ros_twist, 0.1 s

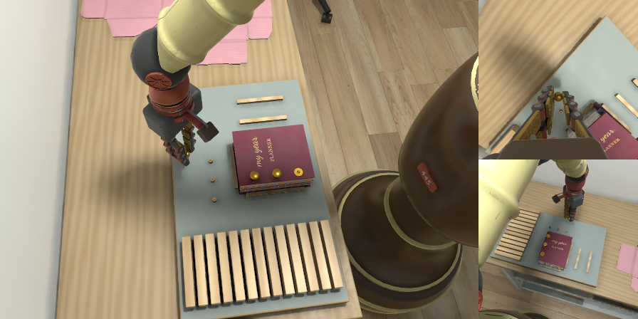R 661 -197 854, 0 1 -100, -83 -55 -1, 17. Base. Camera 670 167 1555, -14 -40 -91, -95 30 1

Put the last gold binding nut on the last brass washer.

twist: {linear: {x: -0.045, y: 0.027, z: 0.075}, angular: {x: 0.02, y: -0.02, z: 0.68}}
gripper: {position: 0.010}
cmd_vel: {linear: {x: 0.000, y: 0.000}, angular: {z: 0.00}}
